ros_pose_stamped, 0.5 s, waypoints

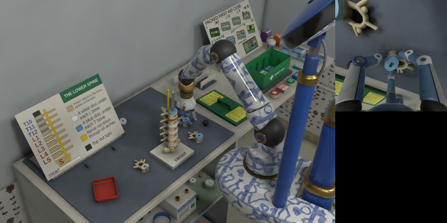R 506 -164 829, -1 0 -100, 98 -20 -1, 35, tips 0 -21 146, 23 13 146, -24 14 146. Base. Camera -268 1214 2102, 43 -67 -61, -85 -53 -1
pose: {position: {x: 0.5057, y: -0.1636, z: 0.8292}, orientation: {x: -0.774, y: -0.634, z: 0.003, w: 0.003}}
gripper: {position: 0.0348}
thumb: {thumb_x: 0.0000, thumb_y: -0.0212, thumb_z: 0.1462}
index: {index_x: 0.0233, index_y: 0.0131, index_z: 0.1461}
middle: {middle_x: -0.0244, middle_y: 0.0142, middle_z: 0.1463}
base: {forward: 0.0000, left: 0.0000, turn_left: 0.000}

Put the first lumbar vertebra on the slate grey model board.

pose: {position: {x: 0.5057, y: -0.1635, z: 0.8288}, orientation: {x: -0.774, y: -0.634, z: 0.003, w: 0.003}}
gripper: {position: 0.0545}
thumb: {thumb_x: 0.0000, thumb_y: -0.0341, thumb_z: 0.1461}
index: {index_x: 0.0299, index_y: 0.0169, index_z: 0.1461}
middle: {middle_x: -0.0309, middle_y: 0.0175, middle_z: 0.1462}
base: {forward: 0.0001, left: 0.0000, turn_left: 0.000}
